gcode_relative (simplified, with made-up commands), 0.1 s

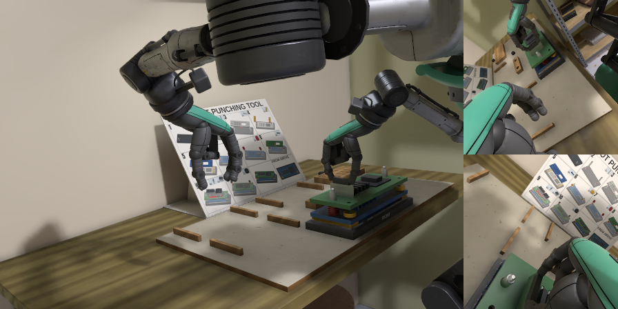R 377 -26 928, 4 1 -100, 100 -1 4, 23, tips 15 20 124, 15 71 126, 7 45 63, -10 43 56, -22 42 51. L 407 313 1001, -1 0 -100, 0 100 0, 48, tips 15 -15 124, 23 -78 125, 7 -78 126, -10 -40 66, -21 -39 59. Base. Camera -152 800 1178, 71 -67 -18, -70 -71 -9

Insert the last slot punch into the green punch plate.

T1 G91 G1 X-0.4 Y0.3 Z-2.3 A0.0 B0.0 C0.0 S7.9
T2 G91 G1 X0.0 Y0.0 Z0.0 A0.0 B0.0 C0.0 S48.2
